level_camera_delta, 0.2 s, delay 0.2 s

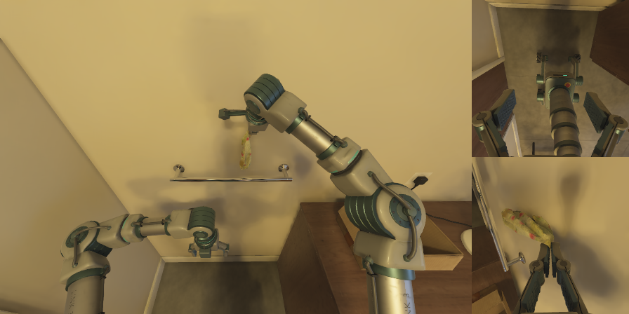R 60 302 501, 0 77 64, -1 -64 77, 2. L -90 654 240, 0 100 0, 100 0 0, 96. Base. Head 0 40. Camera 1587, 0 65 76, 100 0 0

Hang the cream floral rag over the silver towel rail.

R502578500501500501503 L501500499500500500500 B500500500
